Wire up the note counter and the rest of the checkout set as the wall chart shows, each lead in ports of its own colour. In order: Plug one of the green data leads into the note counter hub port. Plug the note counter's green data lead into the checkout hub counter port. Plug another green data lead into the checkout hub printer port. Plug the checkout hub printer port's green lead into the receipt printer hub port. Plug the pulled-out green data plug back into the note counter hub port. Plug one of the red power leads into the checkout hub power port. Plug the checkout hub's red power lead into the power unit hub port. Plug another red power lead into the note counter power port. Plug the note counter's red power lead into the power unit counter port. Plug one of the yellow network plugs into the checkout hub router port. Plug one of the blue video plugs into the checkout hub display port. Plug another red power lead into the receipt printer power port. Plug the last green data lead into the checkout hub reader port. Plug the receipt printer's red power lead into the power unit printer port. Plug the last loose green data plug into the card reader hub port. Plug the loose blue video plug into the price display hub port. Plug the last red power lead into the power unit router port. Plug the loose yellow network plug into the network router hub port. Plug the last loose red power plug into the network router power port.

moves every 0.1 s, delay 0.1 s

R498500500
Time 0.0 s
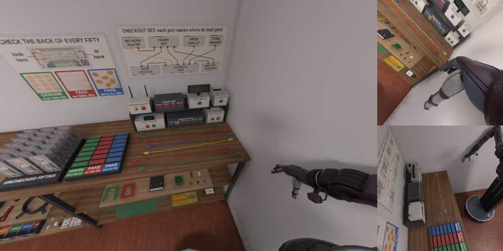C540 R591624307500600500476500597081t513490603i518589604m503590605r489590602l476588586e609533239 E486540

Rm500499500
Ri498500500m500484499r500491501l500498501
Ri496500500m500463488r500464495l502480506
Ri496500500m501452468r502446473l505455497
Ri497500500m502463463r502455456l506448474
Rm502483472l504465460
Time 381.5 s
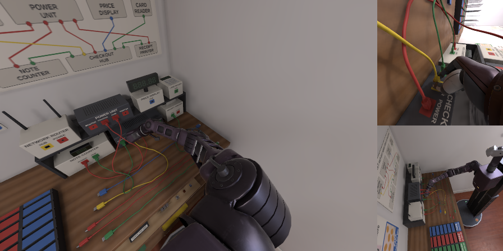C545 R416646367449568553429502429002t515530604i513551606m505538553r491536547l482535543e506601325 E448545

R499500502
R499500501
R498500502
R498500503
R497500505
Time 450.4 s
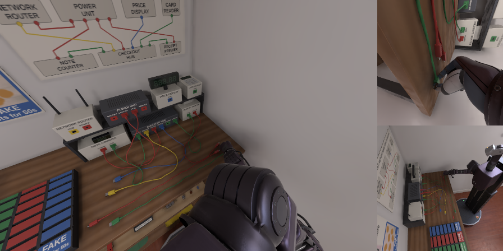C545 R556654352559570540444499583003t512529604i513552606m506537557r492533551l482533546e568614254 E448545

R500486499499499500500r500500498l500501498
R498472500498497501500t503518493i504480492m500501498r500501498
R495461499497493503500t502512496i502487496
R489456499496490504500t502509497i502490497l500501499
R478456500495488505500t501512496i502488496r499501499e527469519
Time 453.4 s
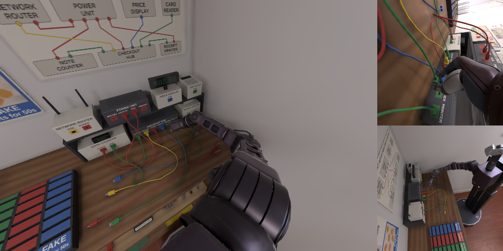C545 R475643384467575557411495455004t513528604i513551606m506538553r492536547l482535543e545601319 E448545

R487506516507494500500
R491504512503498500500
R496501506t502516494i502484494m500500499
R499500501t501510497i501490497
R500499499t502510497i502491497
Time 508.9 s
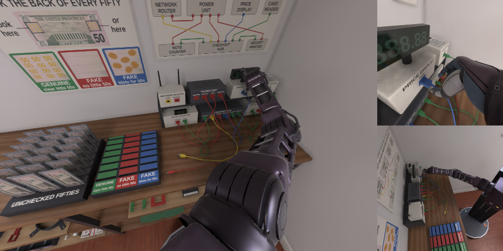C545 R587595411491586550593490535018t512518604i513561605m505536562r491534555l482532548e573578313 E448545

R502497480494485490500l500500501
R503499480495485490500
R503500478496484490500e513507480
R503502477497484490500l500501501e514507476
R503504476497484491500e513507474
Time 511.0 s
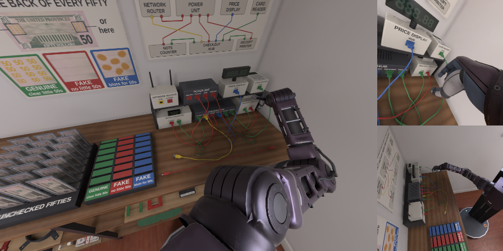C545 R592599385500594534546470583018t512518604i513561605m505536562r491534555l482533550e586589285 E448545

B500500431
B499500427
B499500427
B499499430
B500499437
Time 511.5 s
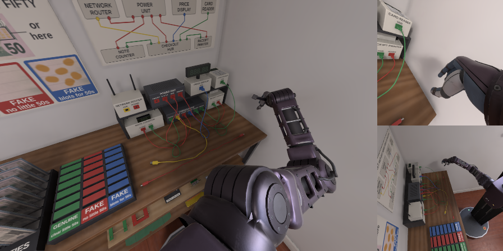C545 R592599385499594534547470583018t512518604i512561605m505536562r491534555l482533550e585589285 E448545

B500500447
B499500459
B499500473
B500500488
hold
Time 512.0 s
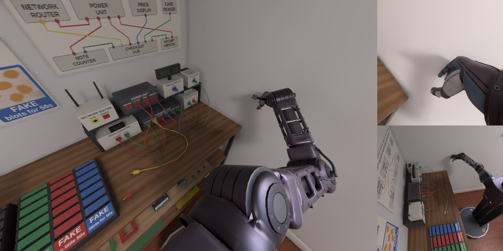C545 R591599385499594534547470583018t512518604i512561605m505536562r491534555l482533550e583589287 E448545

hold
hold
hold
hold
hold
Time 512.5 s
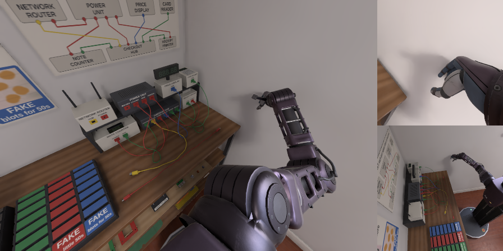C545 R592599385499594534547470583018t512518604i512561605m505536562r491534555l482533550e584589287 E448545

hold
R488505501499495495500
R478510502498490489500
R473513503498487487500
R472514503498487486500e497504502
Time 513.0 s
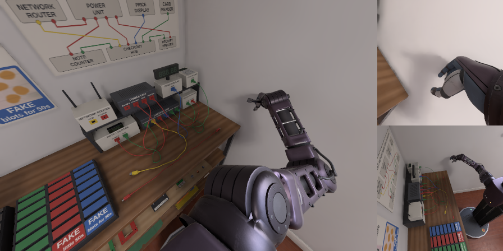C545 R585603386507594533533467589018t512518604i513561605m505536562r491534555l482533550e584590286 E448545

R472514503497487486500e494508504
R472514503497486486500
R472514503497486486500
R472514503497486486500
R472514503498487487500
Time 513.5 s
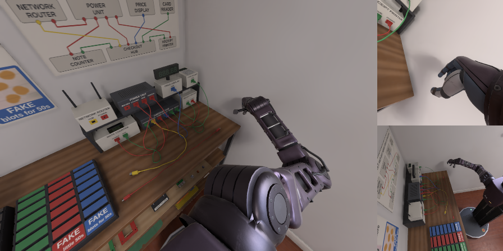C545 R572610388524592532501467594018t512518604i513561605m505536562r491534555l482533550e582591289 E448545

R473514503498487487500
R472514503497486486500
R472515502497486486500
R472514502498486486500
R473515502498487487500
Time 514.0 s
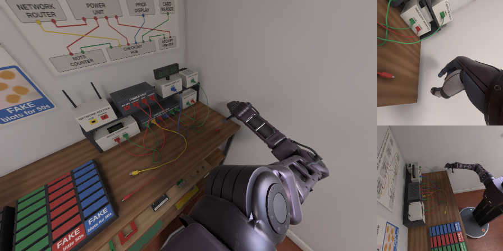C545 R558618389538585535471475592018t512518604i512561605m505536562r491534555l482533550e581589293 E448545

R474517502497487487500
R476519502497487486500
R479522502497486486500
R483524501497486487500e496491514
R488526500497486487500e496493512
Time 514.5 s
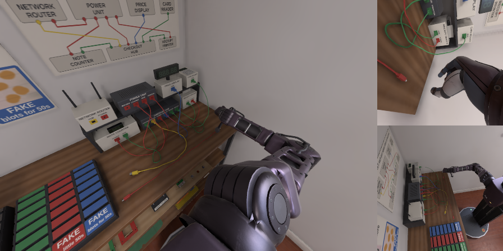C545 R547628391549576542445490583018t512518604i512561605m505536562r491534555l482533550e579585300 E448545

R492528499498487487500e496496510
R495525499499492491500
R497520499499496496500
R499512499
hold
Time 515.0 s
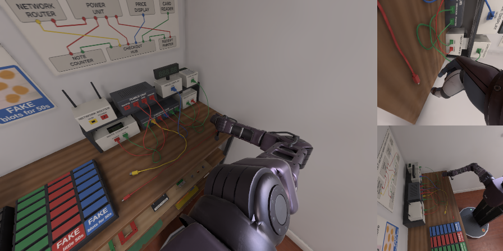C545 R545640391553571547434500575018t512518604i513561605m505536562r491534555l482533550e577586303 E448545

hold
hold
hold
R500510501t501503500i500496500
R502521502t501509499i501492499l500500499
R502527502501501500500t500503500i500497500l501500500
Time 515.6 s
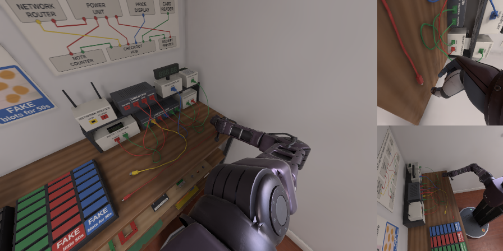C545 R546644391553571547434500575013t513521604i513558605m505536562r491534555l482533550e576588303 E448545

R501527502t501511498i501491498m500500499r500500499l500500499
R500522501t500498501i500501501m500500501r500500501l500499500
R500515500
R499508499t499494501i499504501m500500501r500500501
R499502499t500497500
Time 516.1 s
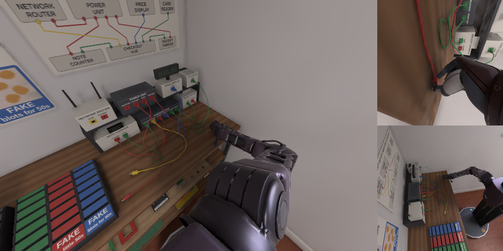C545 R547654392554570547435500576010t512523605i513556605m505536563r492534556l482532550e572595302 E448545

hold
Rt501498500i500501500
Rt501505500i500496500
hold
Ri501495500
Rt501505500i501494500
Rt501505500i501494500
